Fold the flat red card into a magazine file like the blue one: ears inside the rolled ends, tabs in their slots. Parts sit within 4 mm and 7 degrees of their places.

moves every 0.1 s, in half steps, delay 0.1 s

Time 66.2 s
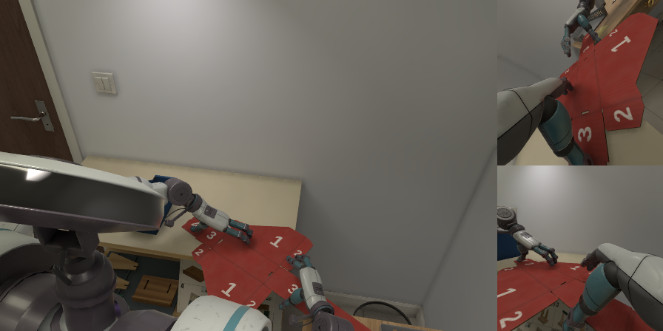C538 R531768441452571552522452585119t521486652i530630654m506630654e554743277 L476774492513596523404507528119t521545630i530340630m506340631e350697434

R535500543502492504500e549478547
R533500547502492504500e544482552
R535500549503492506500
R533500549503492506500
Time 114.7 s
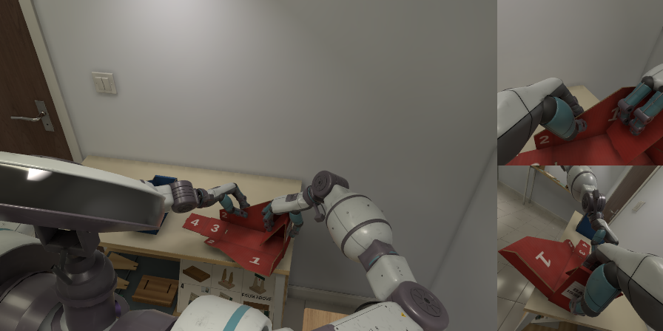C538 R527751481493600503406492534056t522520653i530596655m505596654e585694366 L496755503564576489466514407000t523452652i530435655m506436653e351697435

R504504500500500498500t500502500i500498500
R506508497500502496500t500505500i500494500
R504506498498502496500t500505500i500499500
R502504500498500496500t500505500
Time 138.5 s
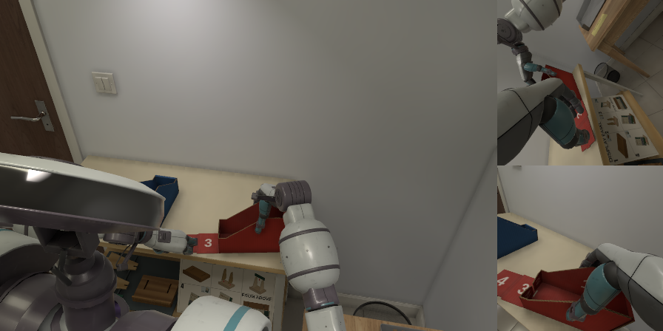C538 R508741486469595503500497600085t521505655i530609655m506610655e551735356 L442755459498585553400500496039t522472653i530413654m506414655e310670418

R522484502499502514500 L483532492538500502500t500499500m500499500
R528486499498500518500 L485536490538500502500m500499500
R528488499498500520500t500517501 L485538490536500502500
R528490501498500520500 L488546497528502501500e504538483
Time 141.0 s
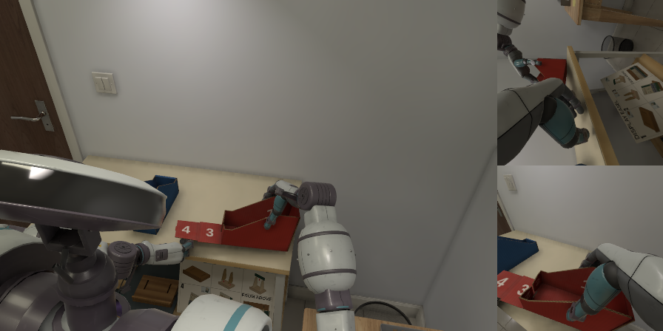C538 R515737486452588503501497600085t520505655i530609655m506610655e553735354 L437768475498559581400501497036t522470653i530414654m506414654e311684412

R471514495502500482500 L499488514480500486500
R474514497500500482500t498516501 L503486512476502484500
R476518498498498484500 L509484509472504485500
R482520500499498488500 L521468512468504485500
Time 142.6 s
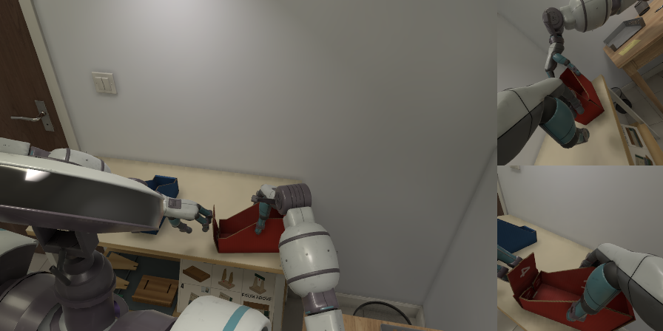C538 R508741486468595505501495600085t520505655i530609655m506610655e550736354 L457751481527594522404529497036t522470653i530414654m505414655e331640439

L526490513476506498500m501500499e588430539
hold
hold
Lm500499500
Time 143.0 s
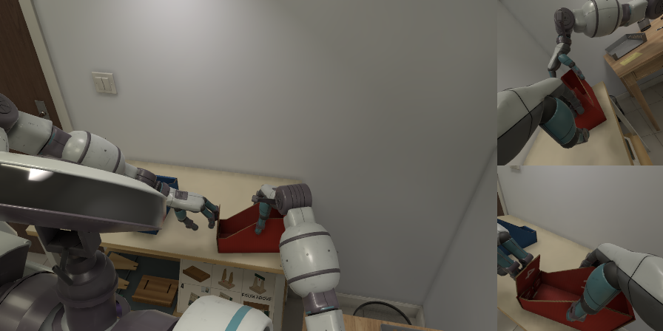C538 R508741486468594505501495600085t520505655i530609655m506610655e550736354 L461749482529595509405530497036t522470653i530414654m506414654e347626447

hold
hold
hold
L502500502
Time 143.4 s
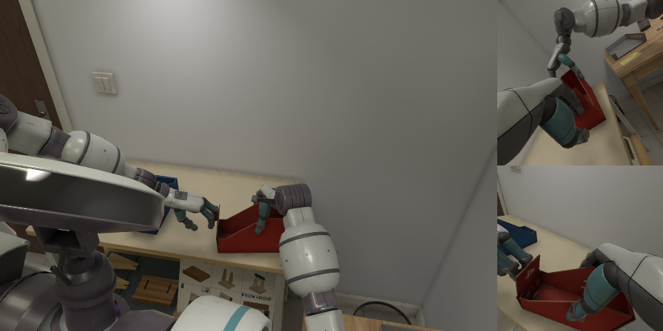C538 R508741486468594505501495600085t520505655i530609655m506610655e550736354 L461749482529595509404529497036t522470653i530414654m506414654e347626447

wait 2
L502502502
hold
L506500501498502500500
R500514500 L531494507492504499500e542486516
L560490512485506495500e565490525
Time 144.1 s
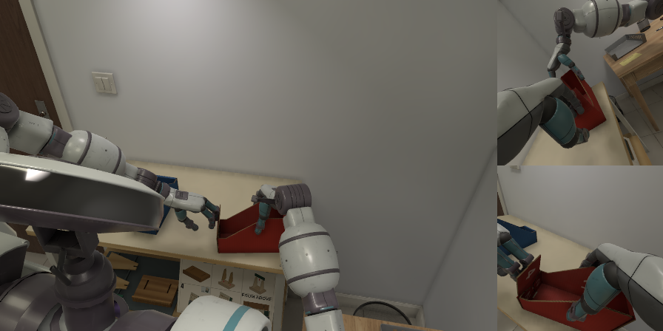C538 R508741486468595505501495600085t520505655i530609655m506610655e550736354 L462749482529595508405530497036t522470653i530414654m506414654e348625447

L564498512487504495500e553512523
L553512507496502496500e522536514
L537522504500500496500i500498501e501554506
L528530503499498494500i500496501e496560504
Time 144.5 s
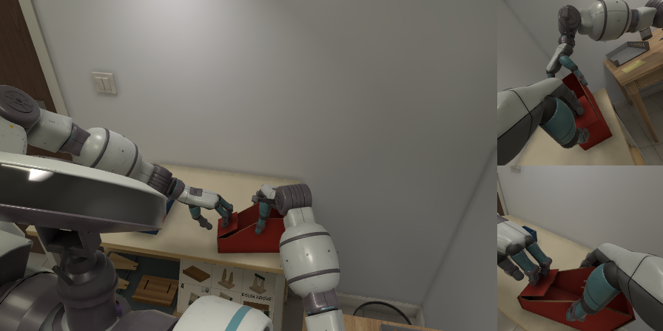C538 R508741486468594505501495600085t520505655i530609655m506610655e550736354 L474749483532595501405532498035t522470653i530417654m506413654e358627452

L517536506e496554502
L509544505502500500500i500497500e504544504
L507542505501500510500i500499500
L508542503500500518500i500501500
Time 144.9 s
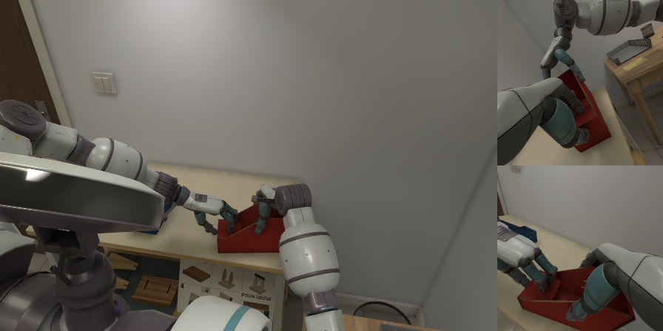C538 R508741486468595505501495600085t520505655i530609655m506610655e550736354 L477756483533594501406533497037t522470653i530413655m506413654e358637453

L510540503498500524500
L508542501499500528500m500501500
L508532503499500528500e580464514
L506522501499500526500t500499500e559476510
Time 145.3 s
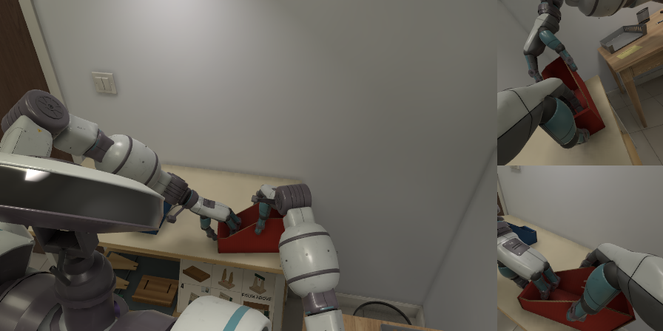C538 R508741486468594505501495600085t520505655i530609655m506610655e550736354 L478764484516599500401516497038t521471653i530413655m506413654e373632456

L504514502500498520500e539486506
L502508504m500501501e522492502
Le508496499
Lt500498500
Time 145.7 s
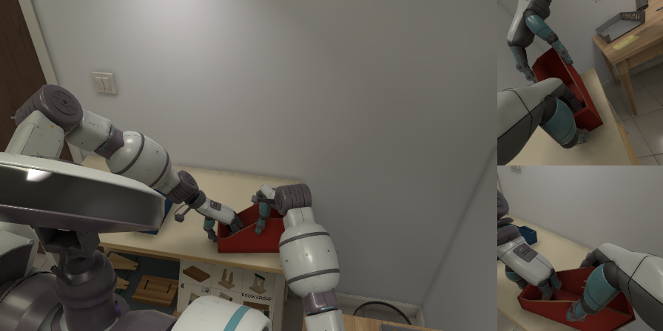C538 R508741486468595505501495600085t520505655i530609655m506610655e550736354 L478767484505600500400505497038t522471653i530413655m506414655e381629457

hold
hold
L498504500500502502500t500499500i500504500m500502499
L496506500500502504500i500506500e500500500
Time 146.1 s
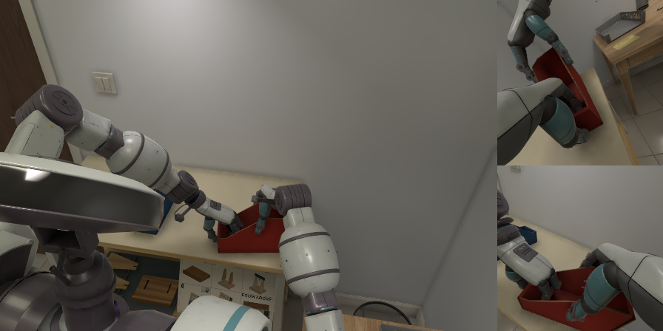C538 R508741486468594505501495600085t520505655i530609655m506610655e550736354 L478767484505600500400505497037t522471654i530414655m506414655e381629457

L496504500t500498500i500501500
Lt501486497i500507498m500505499
Lt502474492i500515495m500509497
L498502500498500502500t503467488i500521493m500511496
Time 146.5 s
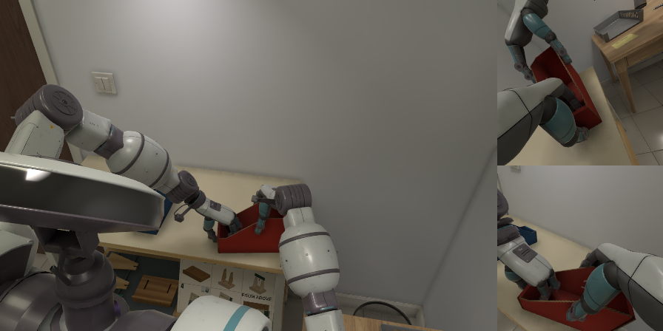C538 R508741486468595505501495600085t520505655i530609655m506610655e550736354 L477767484503600501400504497027t522466653i530419654m506418654e381629457

hold
L502498502t503470490i499516495m500507498
Li499513496m500505499e496500500
L506494501500500500500t502475490i500509497m500505499
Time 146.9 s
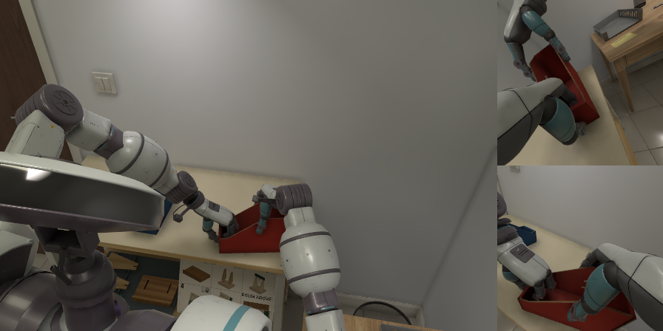C538 R508741486468594505501495600085t518505655i530609655m506610655e550736354 L476768484502600500400502497006t523455650i529431651m506428650e381628457

L506494501t502474490i500512496m500505500
L506494501500500502500i500513496
Lt503473489i500514495m501506498e502496500
Rt503516501 Lt503472489i500515495m501507498
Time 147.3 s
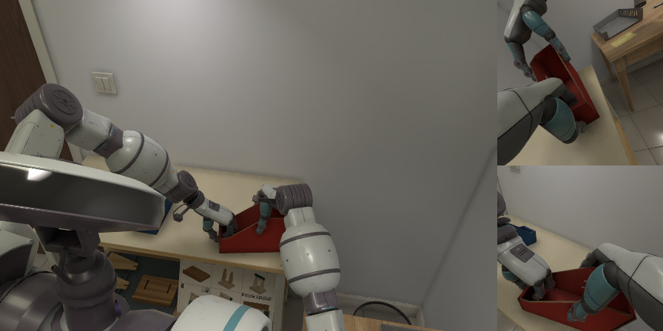C538 R508741486468594505501495600085t518505655i530609655m506610655e550736354 L476768484501600500400501497004t522455651i530431652m506430652e381628457

L502496502t503470488
Lm500507497
L502496500
L502496500500500502500m500508496
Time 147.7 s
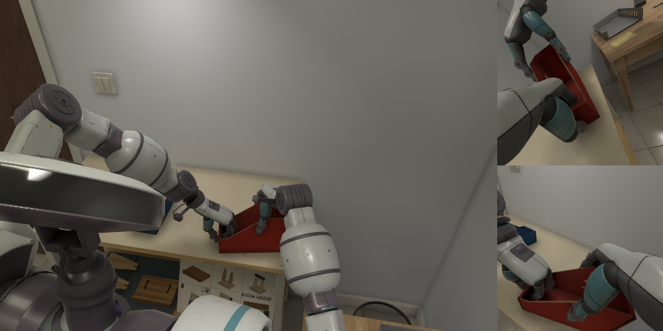C538 R508741486468594505501495600085t518505655i530609655m506610655e550736354 L475767484501600500400501497004t523454652i531431653m506430652e381628457

hold
hold
L502496502e498500498
L500496500e488506497
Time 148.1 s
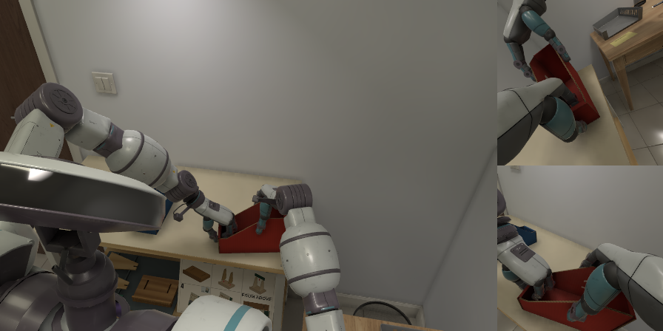C538 R508741486468594505501495600085t519505655i530609655m506610654e550736354 L475767484500600500400500497004t523454652i531431653m506430652e381627457

L498496500501500490500e451532495
L496498498500500478500
L492496501501500470500
R496514500498500498500 L490494503501500470500t502471488m501509495
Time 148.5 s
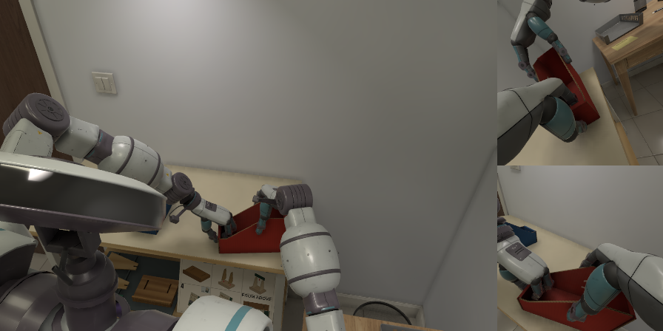C538 R508741486467594505501495600085t519505655i530609655m506610654e550736354 L475767483510600500401510497004t523454652i531431653m506430652e372634456

L492494503502500478500
L496496502501500486500
L500496500t502473488m500511494
L502498498500500498500
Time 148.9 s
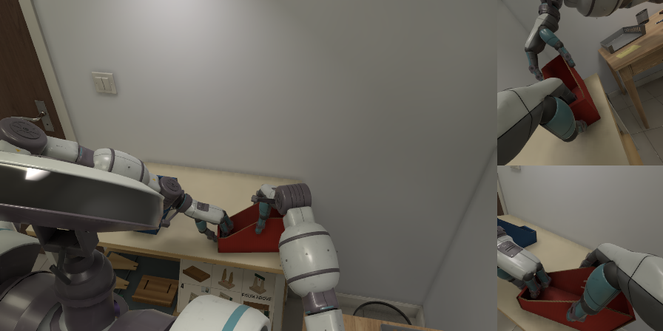C538 R508741486468595506501494600085t520504655i530609655m506610654e550736354 L474767484523597501403523497004t523453652i531430654m506429653e356648452

L508498499499500512500
L512500499499500528500
Rt502517501m500493499 L512496501500500536500m501512494
R502514498 L512498501500500536500e627398521
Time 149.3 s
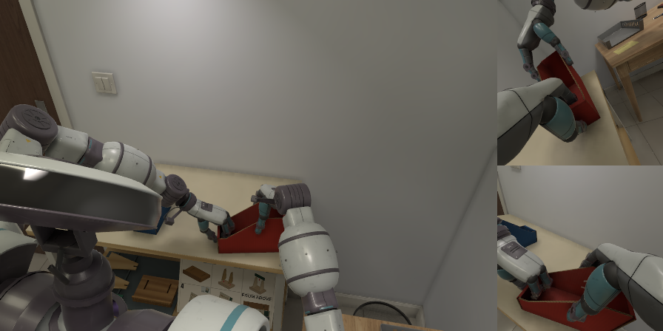C538 R508741486468595505501495600085t519504655i530608655m506610654e550736354 L474767483511599500401511497003t522454652i531430653m505430652e364641454

L508500501499500530500e596436510
L504502502498500524500e565464505
L502502504500500520500e545480503
hold
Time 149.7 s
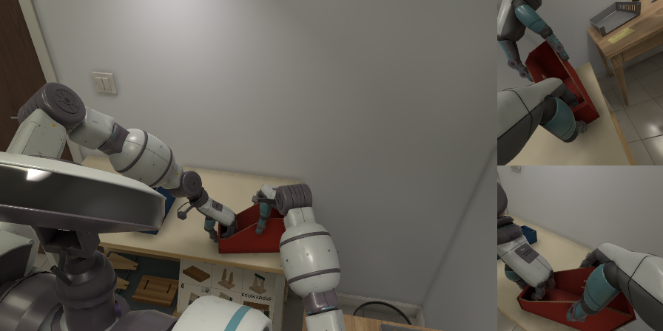C538 R508741486468595505500495600085t519504655i530608655m506610654e550736354 L475768483492600500400492498003t522455652i531431653m505431652e383627457

L500502502501498506500
hold
Li499513495m501510494
hold
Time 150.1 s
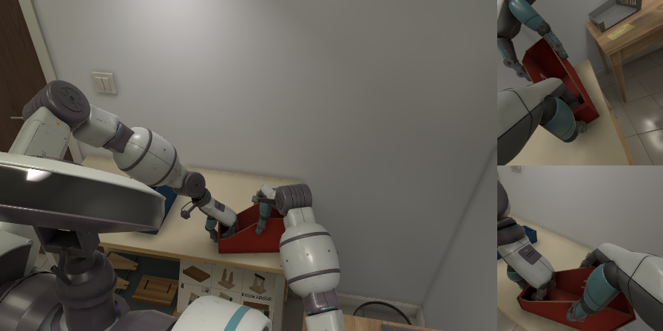C538 R508741486468595505500495600085t519505655i530609655m506610654e550736354 L475768483488599500401488497003t522455652i531431653m505431652e386626457

Rt503517502
L496502504
hold
L496502502
L496502502m501511494
hold
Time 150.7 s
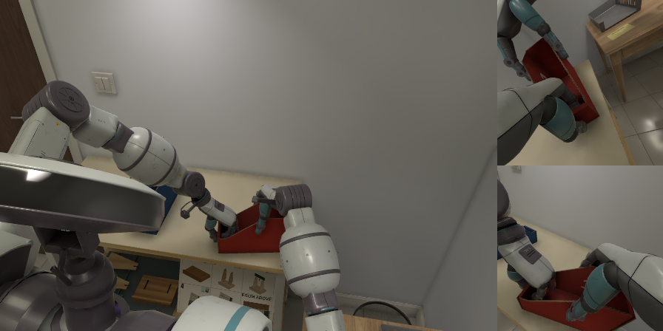C538 R508741486468595506500494600085t520504656i530609655m506610654e550736354 L475768483488599500401488497003t522455652i530431653m505431651e386626457

Lt501473490i499512495
Lt500487496i499506498m501505497
L496500500500498498500t501500500i501500500m501500500
L496498500500498496500t500500499i500499500m500499500
L496496500501498492500t500500499
L496476500t500501499i500500499m499500499
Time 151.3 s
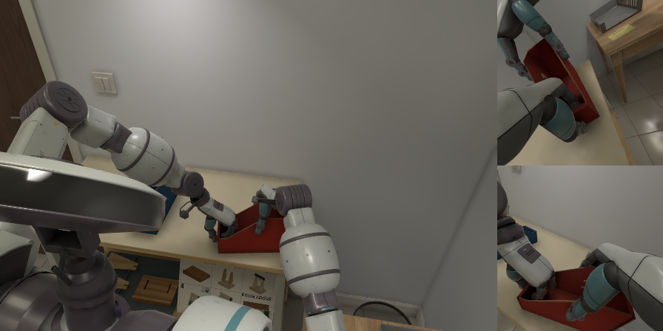C538 R508741486468595506500494600085t520504656i530609655m506610654e550736354 L475767484490599500401490496007t523456652i531429654m506429652e384627457

L498446500500500496500t500501500i500500499m500500499
L502418500t500506501i500496500m500496500
L504412496t499510501i500489501m500489501
L490430497t499512501i500486501m500485502e476444484
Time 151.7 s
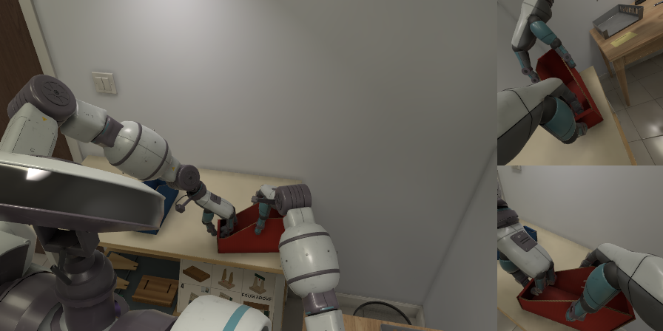C538 R508741486468595506500494600085t521504656i530609655m506610654e550736354 L474757483493600500400493496011t522458652i530427653m505427652e379620456

L468466497i499491501m501491502e463474488
L462500500e463500494
L474518501e480512498
L490524503e494516503
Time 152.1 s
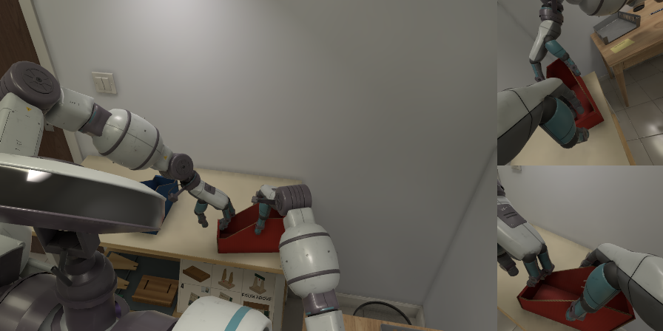C538 R508741486468595506500494600085t521505656i531609655m506611654e550736354 L469748482493600500400493496035t521470653i530414654m506414654e373613453

L498524502e500518504
L500524502e505516506
L498526500i500498500m500499501e507516505
Rt500516501 L498528500i500497501m500498502e507516505
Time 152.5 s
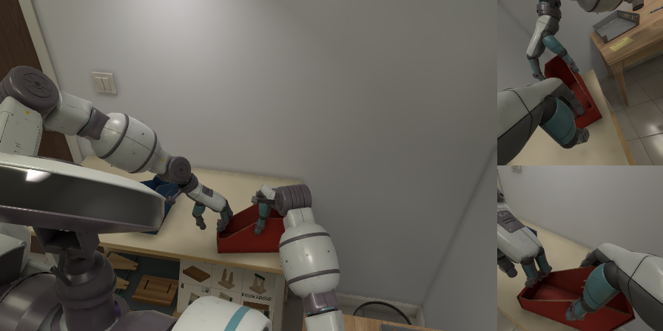C538 R508741486468595506500494600085t521505656i531610655m506611654e550736354 L469751483494600500400494496034t521470653i530416654m506415653e372616454

L496530500m499496502
L494530501i500494502m499495503
hold
Li501492502m500493504
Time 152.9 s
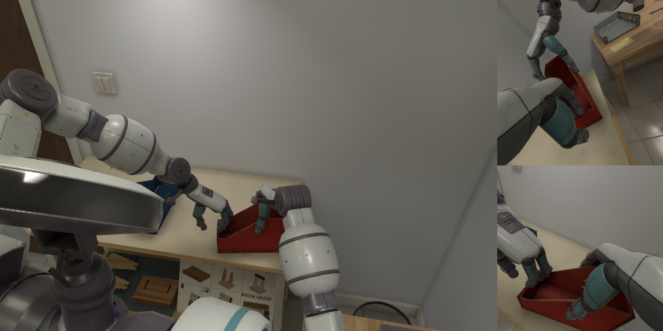C538 R508741485468595506501494600085t521506656i531610655m506611654e550736354 L469752483496600500400496496032t521470653i529418653m506417652e371618454

hold
Rt500514501 Li501491502m499492504
Rt500506500i500492500m500496500 L494524501i501490502
R500510502t501500500i500500501m500500501 L494514501i501490503m499491505
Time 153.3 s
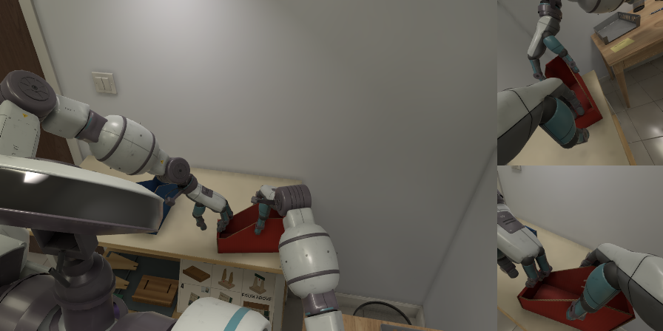C538 R508741485468595506501494600085t521506656i531610655m506611654e550736354 L469752483496600500400496496033t521470653i530417653m506417653e370618454

R502508502498500500500t500499500i500501500m500501500 L496502500i500497501m499490506
R502502502 L496494502i499504499
R502496502500500500500t499500501i500500499m500500499 L494478501i499506498m500491504
R502494500t500499500i500501500m500501500 L494460497m500492503e493464489
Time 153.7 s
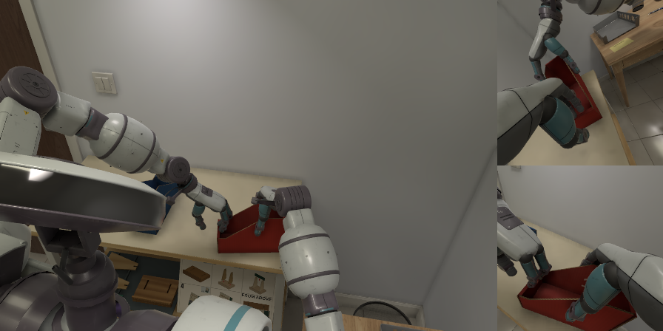C538 R508742485468595505501495600089t521503656i531612655m506613654e550737353 L468751483495600500400495496039t521470653i530409656m505413655e371616453

R502494498502500500500t500494499i500506500m500506500 L491444493i500502500m500501499e482460484
R500496496t501488497i499514500m500514500 L489442491m500506497e476462482
R502484498t501487497i499515499m500516500 L486442485m500507497e470464481
R508464499t501490498m499510500 L483444474e464464478
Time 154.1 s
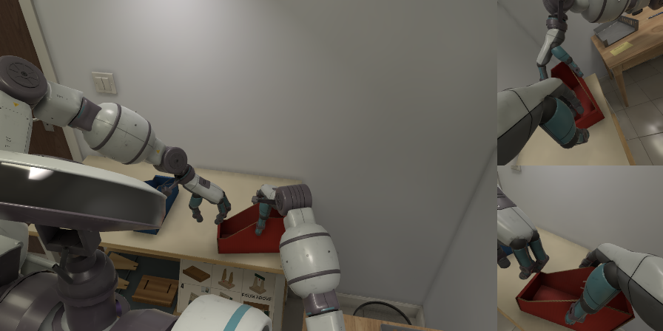C538 R508740485468595507501493600103t521497655i531621655m506620654e551736353 L466740482494600500400494496039t521470653i530414655m505409656e368607450

R514444501t500494499 L483440470e459462474
R516436498 L485438467e459464472
R521434492 L484444463e461470474
R529422485 L484442463e459472472
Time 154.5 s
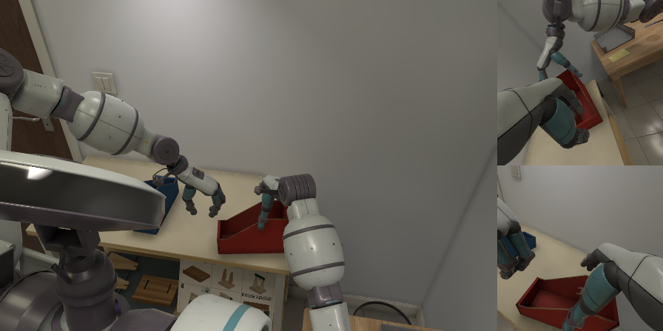C538 R510730485468595507501493600119t521487652i530630653m506630654e553733357 L463727476493600500400493496036t521470653i530414655m505413655e359599445

R534416480 L484442465e457472470
R538410478t500499500 L485440467e459470468
R528434483 L487456475e471480477
R513470493 L495480486e487490489
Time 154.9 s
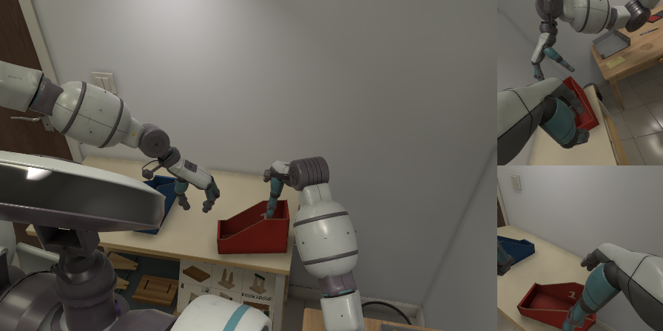C538 R517712481468595507501493600119t521487652i530630653m506630654e559727360 L460714469493600501400493496036t521470653i530414655m505414655e351592438

Le496502500
hold
hold
hold
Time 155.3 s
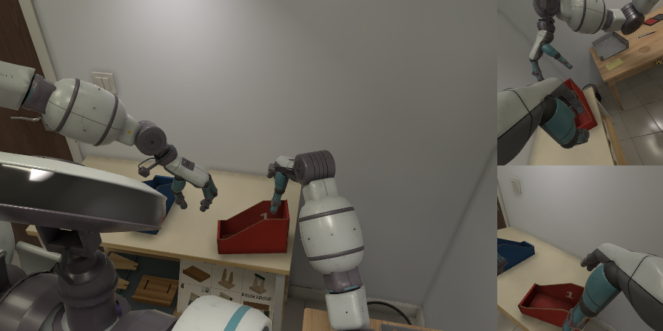C538 R519708481468595506501494600119t521486652i530630653m506630654e561726361 L459712467493600500400493496036t521470653i530414655m505414655e349591437

hold
hold
hold
hold
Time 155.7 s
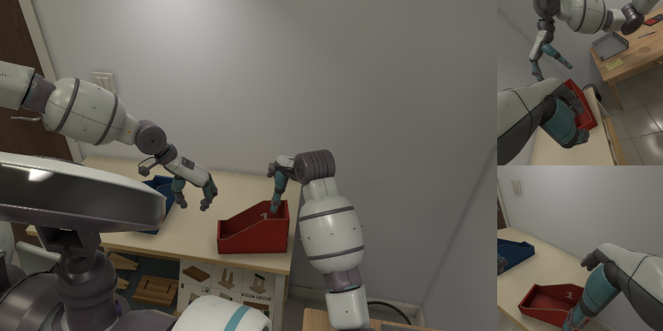C538 R519708480468595506501493600119t521486652i530630653m506630654e561725361 L459711467493600500400493496036t521470653i530414655m505414655e349591437

hold
hold
hold
hold
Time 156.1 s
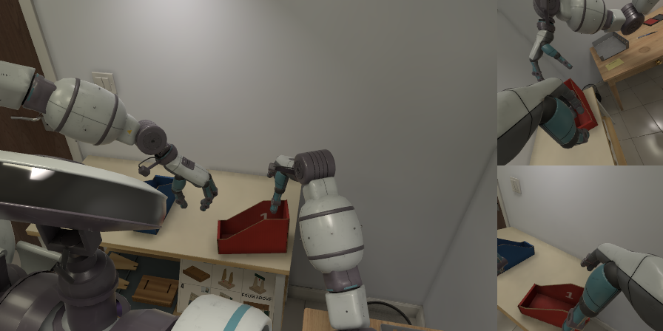C538 R519708481468595506501494600119t521486652i530630653m506630654e561725361 L459711467493600500400493496036t521470653i530414655m505414655e349591437

hold
hold
L500502500
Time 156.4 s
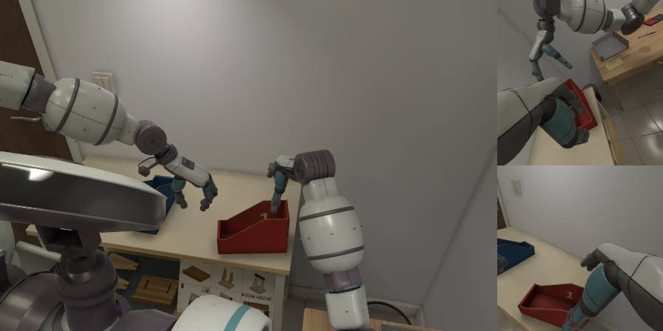C538 R519708480468595506501494600119t521486652i530630653m506630654e561725361 L459711467493600500400493496036t521470653i530414655m505414655e349591437

done
